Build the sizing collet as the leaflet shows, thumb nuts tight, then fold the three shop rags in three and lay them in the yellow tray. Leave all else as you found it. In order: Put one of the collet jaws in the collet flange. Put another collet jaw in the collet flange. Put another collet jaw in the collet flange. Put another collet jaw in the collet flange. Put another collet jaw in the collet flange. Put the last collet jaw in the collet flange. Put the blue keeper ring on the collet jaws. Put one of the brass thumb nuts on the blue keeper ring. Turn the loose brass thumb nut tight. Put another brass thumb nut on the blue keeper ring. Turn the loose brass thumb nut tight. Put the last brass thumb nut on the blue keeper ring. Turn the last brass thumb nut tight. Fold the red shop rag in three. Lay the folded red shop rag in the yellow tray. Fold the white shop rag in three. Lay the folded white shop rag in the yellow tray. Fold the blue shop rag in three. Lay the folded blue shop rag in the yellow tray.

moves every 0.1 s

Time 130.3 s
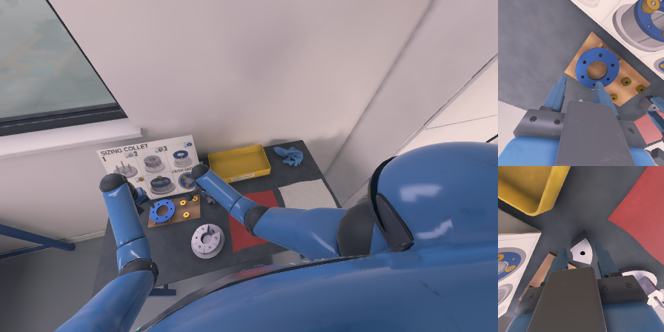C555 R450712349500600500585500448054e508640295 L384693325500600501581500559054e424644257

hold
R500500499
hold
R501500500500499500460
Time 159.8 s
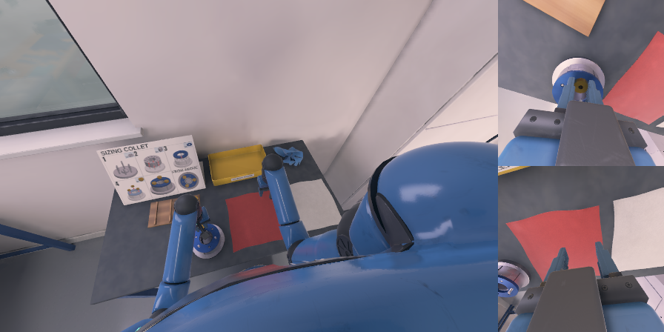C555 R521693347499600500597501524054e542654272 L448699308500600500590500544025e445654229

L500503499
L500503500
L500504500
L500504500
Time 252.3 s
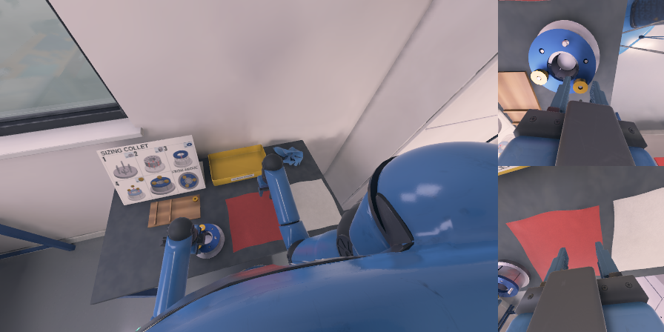C555 R521693347499600500597501524054e542654272 L447701289500600500509500400039e445654210

L500500500500447500500
L500500500500447500500
L500500500500447500500
L500499500500447500500
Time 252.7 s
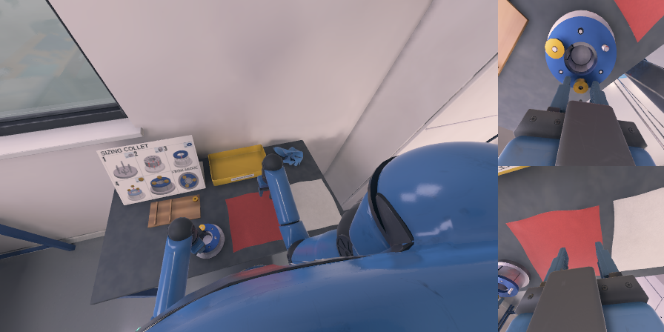C555 R521693347499600500597501524054e542654272 L447701289500600500579500439039e445654210

L500499500500447500500
L501500501500448500500
L501500500500447499500
L500500500500447499500
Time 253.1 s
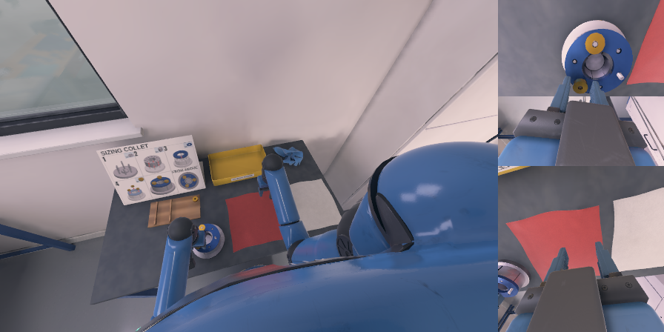C555 R521693347499600500597501524054e542654272 L447701289500600500599500515039e445654210

L499500500500450500500
L500500500500468500500
L500499499500488500500
hold
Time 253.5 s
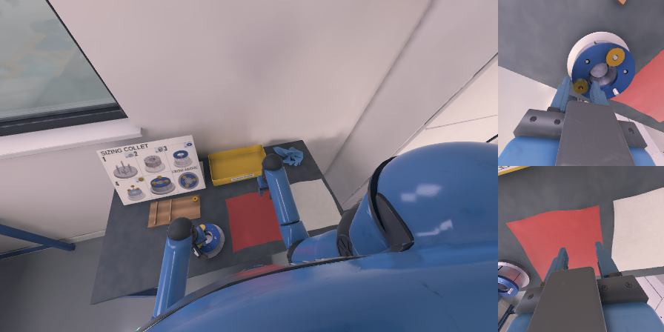C555 R521693347499600500597501524054e542654272 L447701289500600500585500552039e445654210

hold
hold
L500500500500500500496
hold
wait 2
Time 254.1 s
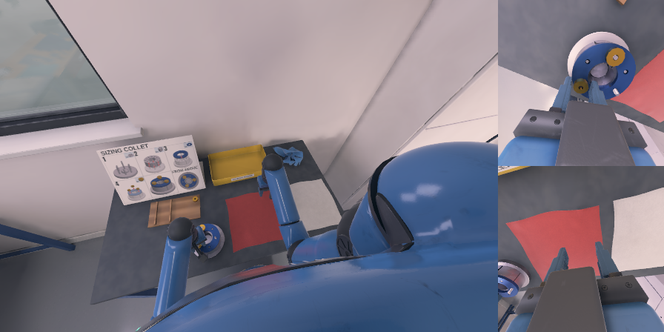C555 R521693347499600500597501524054e542654272 L447701289500600500585500552035e445654210

L500500500500500500496
hold
L500500500500500500496
hold
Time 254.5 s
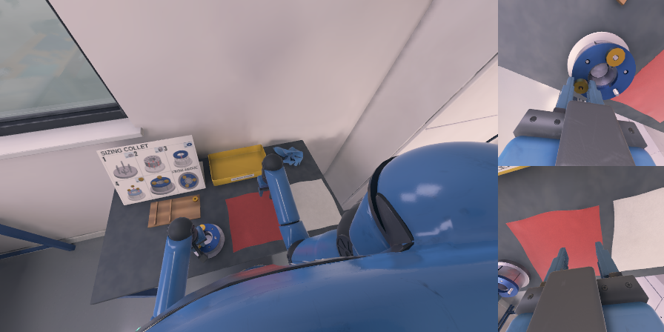C555 R521693347499600500597501524054e542654272 L447701289500600500585500552027e445654210

L500500500500500500496
hold
L500499500500500500496
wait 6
L500500500500508500500
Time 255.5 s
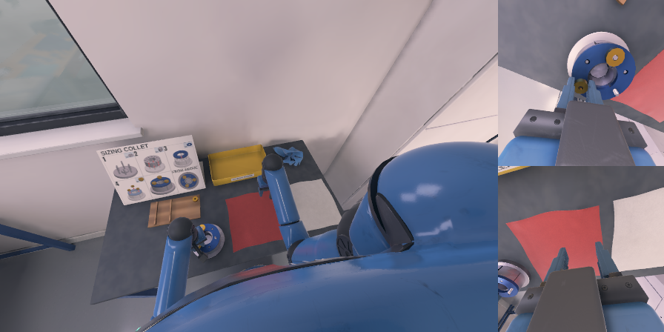C555 R521693347499600500597501524054e542654272 L447701289500600500586500551025e445654210

L500500500500524500500
L500500500500535500500
L500500500500538500500
L500500500500538500500
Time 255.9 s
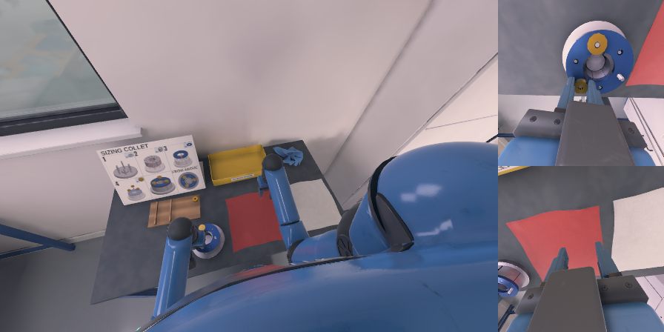C555 R521693347499600500597501524054e542654272 L447701289500600500600500501025e445654210

L500500500500538500500
L500500500500539500500
L500500500500539500500
L500500500500538500500
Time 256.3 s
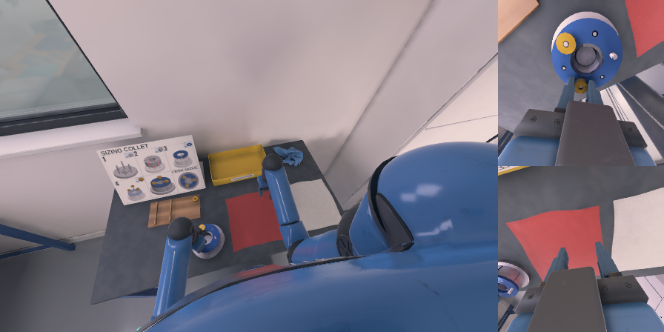C555 R521693347499600500597501524054e542654272 L447701289500600500583500445025e445654210

L500500500500539500500
L500500500500539500500
L500500500500539500500
L500500500500539500500
